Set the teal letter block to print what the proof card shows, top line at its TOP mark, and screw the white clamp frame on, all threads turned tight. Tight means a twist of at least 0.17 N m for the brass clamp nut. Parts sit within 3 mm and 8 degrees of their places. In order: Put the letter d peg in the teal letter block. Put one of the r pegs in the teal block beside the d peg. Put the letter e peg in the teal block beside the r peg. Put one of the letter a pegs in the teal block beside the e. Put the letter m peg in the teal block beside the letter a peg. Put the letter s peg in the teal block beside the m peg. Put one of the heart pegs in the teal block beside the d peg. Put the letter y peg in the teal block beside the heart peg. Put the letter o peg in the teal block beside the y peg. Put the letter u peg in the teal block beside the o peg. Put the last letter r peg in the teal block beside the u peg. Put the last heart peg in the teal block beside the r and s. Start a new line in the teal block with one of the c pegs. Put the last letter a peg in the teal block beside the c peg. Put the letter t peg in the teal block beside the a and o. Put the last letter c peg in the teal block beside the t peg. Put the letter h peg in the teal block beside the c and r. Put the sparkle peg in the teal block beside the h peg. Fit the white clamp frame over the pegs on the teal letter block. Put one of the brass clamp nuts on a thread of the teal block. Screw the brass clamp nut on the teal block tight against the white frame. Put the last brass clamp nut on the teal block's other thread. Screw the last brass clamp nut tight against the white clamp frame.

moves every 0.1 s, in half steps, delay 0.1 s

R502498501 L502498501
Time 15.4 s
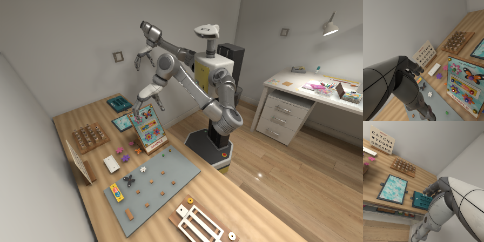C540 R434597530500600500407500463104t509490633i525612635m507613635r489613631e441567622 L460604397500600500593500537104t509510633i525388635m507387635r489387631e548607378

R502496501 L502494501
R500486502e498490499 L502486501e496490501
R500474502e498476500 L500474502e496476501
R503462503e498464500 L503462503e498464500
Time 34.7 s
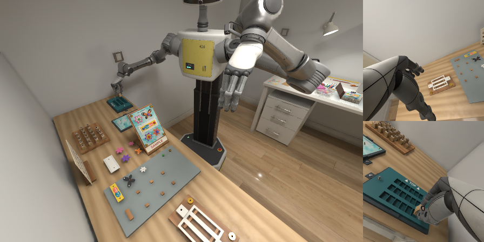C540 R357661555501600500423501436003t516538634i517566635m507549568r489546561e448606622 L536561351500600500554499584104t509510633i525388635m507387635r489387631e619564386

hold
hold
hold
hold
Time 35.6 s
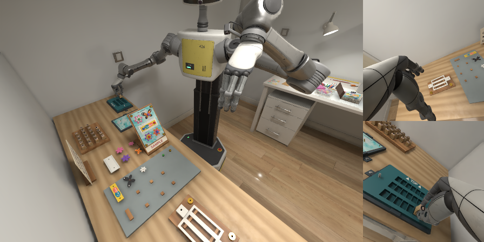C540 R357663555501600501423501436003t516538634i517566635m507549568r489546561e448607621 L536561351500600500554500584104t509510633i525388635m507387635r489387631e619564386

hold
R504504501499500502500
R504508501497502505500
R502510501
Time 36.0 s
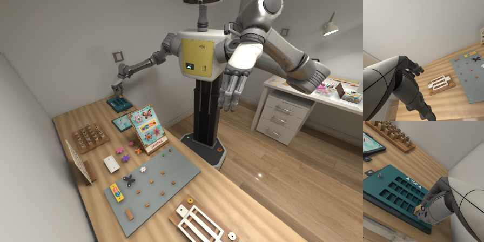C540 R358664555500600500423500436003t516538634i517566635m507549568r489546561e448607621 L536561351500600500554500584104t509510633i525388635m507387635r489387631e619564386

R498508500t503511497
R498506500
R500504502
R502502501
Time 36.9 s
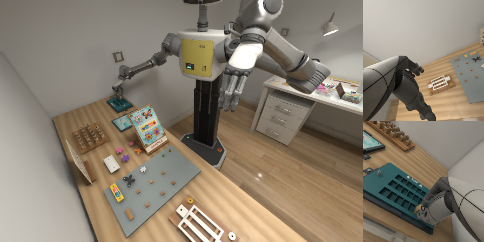C540 R357667554499600499422498437003t516538634i517566635m507549568r489546561e450610620 L536561351500600500554500584104t509510633i525388635m507387635r489387631e619564386

R502502501t500499500i501500500
Ri501500500
Rt500499500i500501500
hold
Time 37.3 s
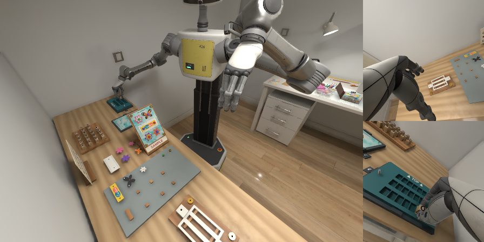C540 R357668554499600499422498437006t516536634i518567636m507549568r489546561e450610620 L536561351500600500554500584104t509510633i525388635m507387635r489387631e619564386

R502494501t500497500i500503500
R501470498
R499448488t500497500i500502500m500500502r500499502
R497450451i499500500m500499506r500498505
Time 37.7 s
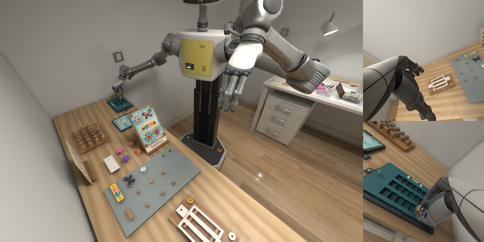C540 R357665554499600499422499437009t516534634i517570636m507549568r489546561e449609620 L536561351500600500554500584104t509510633i525388635m507387635r489387631e619564386

R495468417i499499500m500498508r500499506
R491480399m500500505r500499506
R490486396m500501504r500499505
R492490397m500500502r500499504e444536435
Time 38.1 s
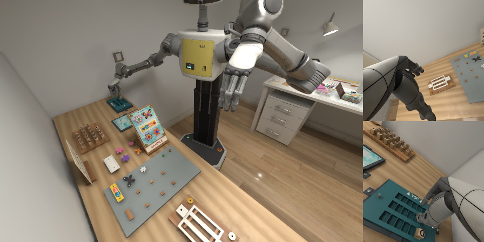C540 R356658539499600499422499437010t516532634i517570636m507547575r489544567e440611615 L536561351500600500554500584104t509510633i525388635m507387635r489387631e619564386

R492492397m500500502
R492492397500498500500m500500502
R492492397m500500502
R493492395
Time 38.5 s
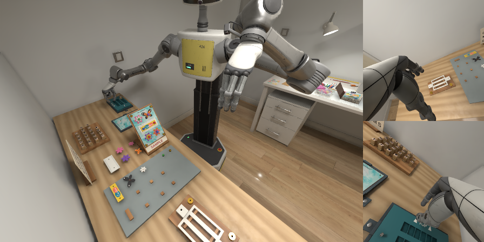C540 R354656516499600500423499437010t516532634i517570636m507548578r489543571e428618600 L536561351500600500554500584104t509510633i525388635m507387635r489387631e619564387

R493494395m500500502
R492494397
R492494397
R492494397500498500500
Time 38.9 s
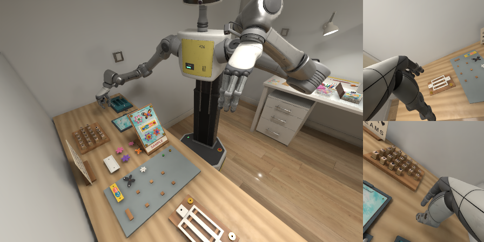C540 R351655493499600500423500437010t516532634i517570636m507547580r489543571e417622582 L536561351500600500554500584104t509510633i525388635m507387635r489387631e619564387

R492496397
R492496397
R492496397
R492496397498500500500
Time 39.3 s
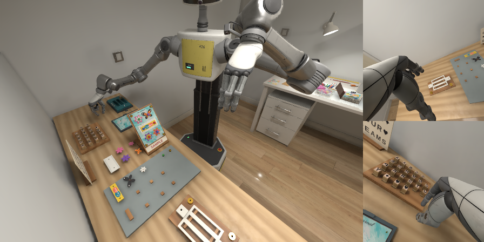C540 R349655469500600501423500436010t516532634i517570636m507548580r489543571e410625562 L536561351500600500554500584104t509510633i525388635m507387635r489387631e619564387

R492498397
R493502401
R494506407
R495516427
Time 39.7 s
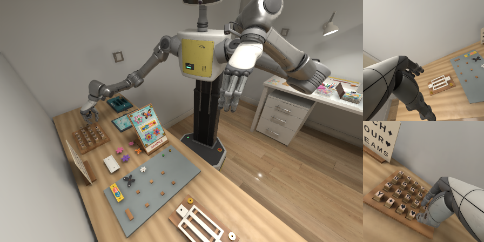C540 R347655447500600501423501436010t516532634i517570636m507548580r489543571e406624540 L536561351500600500554500584104t509510633i525388635m507387635r489387631e619564387

R497528451
R501534477500498500500
R501534496
R501522504498500500500
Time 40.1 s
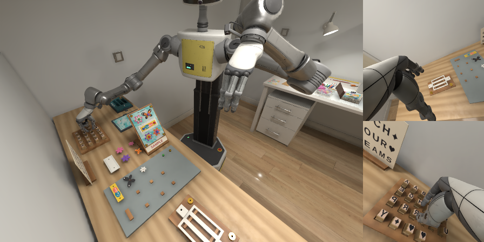C540 R346660434501600501424501435010t516532634i517570636m507548580r489543571e407624528 L536561351500600500554500584104t509510633i525388635m507387635r489387631e619564387

hold
hold
hold
hold
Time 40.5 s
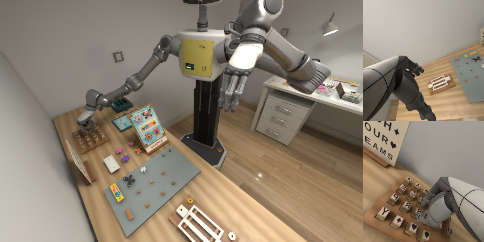C540 R346663434500600501424501435010t516532634i517570636m507548580r489543571e408625528 L536561351500600500554500584104t509510633i525388635m507387635r489387631e619564387

hold
R501498504
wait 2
R500498502
hold
R500500502
R500508502500502500500
R500516500t500502500i500497500
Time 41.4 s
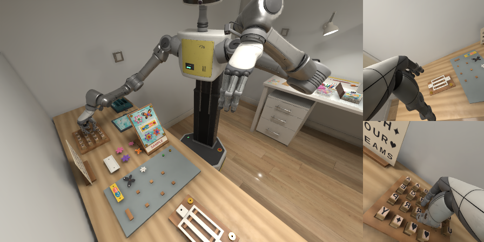C540 R346664435500600501424501436010t516532634i517570636m507548580r489543571e408625528 L536561351500600500554500584104t509510633i525388635m507387635r489387631e619564387

R500520500t501505500i501494500
R502518501i501493500
R503510503t501505500
Rt500504499i500495498m500499499
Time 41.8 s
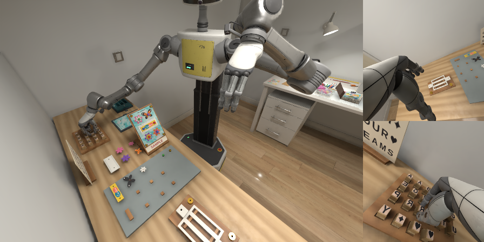C540 R346668435501600501423501436005t516535635i517565636m507548580r489543571e409627527 L536561351500600500554500584104t509510633i525388635m507387635r489387631e619564387

Rt501508497i501491496m500499497r500500498
Rt501509497i502490496m500500496r500500497
Rt501510497m500500496r500500497
R500494500t501511497i502490497m500500497r500500497
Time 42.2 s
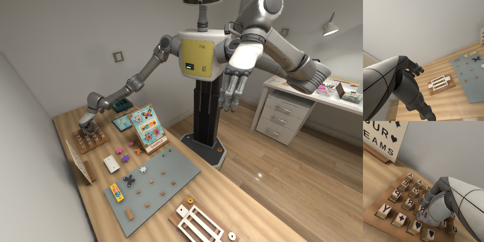C540 R346668435500600501423501436004t516535634i517564635m507547577r489544568e409627527 L536561351500600500554500584104t509510633i525388635m507387635r489387631e619564387

R500476502t501511497m500500497r500500497
R501456506t501511497m500500497r500501497
R505444521t501511497m500500497r500501497
R506442544t501511497m500500497r500501497
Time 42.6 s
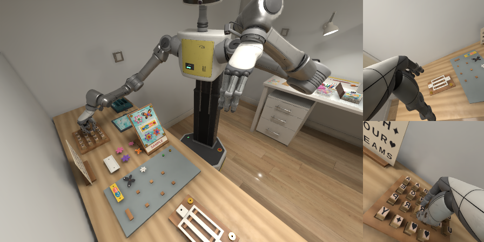C540 R346662435500600500423500436003t516536634i518564635m507547573r489544565e408626528 L536561351500600500554500584104t509510633i525388635m507387635r489387631e619564387

R509456574
R513474598t501511497m500500497r500501497
R515486605
R513492608e509496599
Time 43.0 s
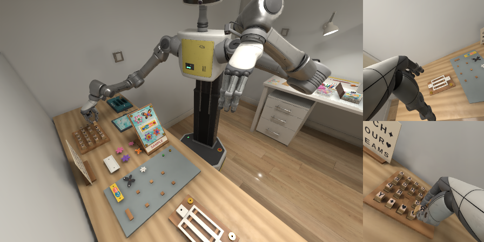C540 R349654452500600500423500436003t516536634i518564635m507547570r489545561e407625542 L536561351500600501554500584104t509510633i525388635m507387635r489387631e619564387

R513494608t501510497m500501498r500501499
R515494607
R515494607
R515494607
